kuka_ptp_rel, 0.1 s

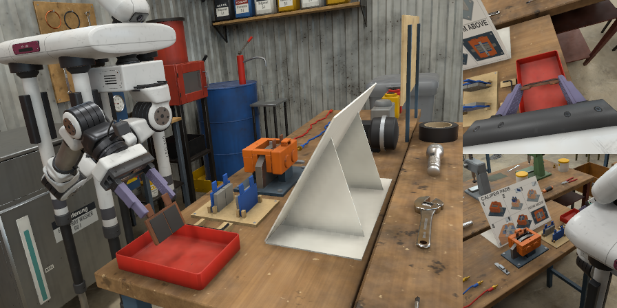R joints 104 69 -57 101 -98 82 -13, 619 -453 122, 69 0 -72, 0 -100 0, 71. Torso joints 579. Base. Camera 1107 -962 400, -49 82 -28, 87 48 -11

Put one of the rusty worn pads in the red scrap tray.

PTP_REL {A1 -0.13, A2 -0.01, A3 -0.06, A4 -0.07, A5 -0.10, A6 -0.08, A7 0.03}
GRIP(61.6)
